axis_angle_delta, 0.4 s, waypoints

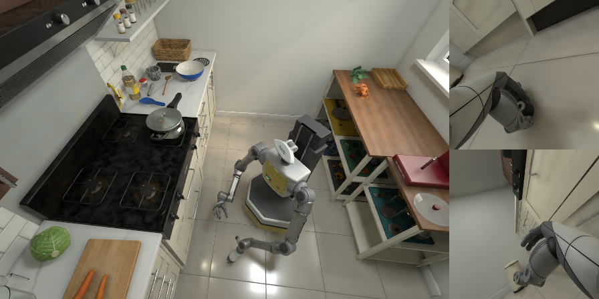R 538 -69 336, 17 99 0, 80 -14 59, 58, tips 13 14 134, 25 88 135, 7 88 135, -11 43 71. L 609 165 19, -1 0 -100, -100 -8 1, 30, tips 15 -26 134, 26 -71 135, 7 -73 135, -11 -45 63. Base. Camera 865 480 1935, -35 -54 -77, -83 56 -1

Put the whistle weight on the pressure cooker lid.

right gripper: 5.7; thumb: 0.0 0.0 0.0; index: 0.0 0.0 0.0; middle: 0.0 0.0 0.0; ring: 0.0 0.0 0.0
left position: 0.0 0.0 1.3; gripper: 1.5; thumb: 0.1 -1.1 -0.2; index: -0.1 0.6 -0.1; middle: 0.0 0.5 -0.2; ring: 0.0 -0.1 -0.3
base: 0.0 0.0 0.0
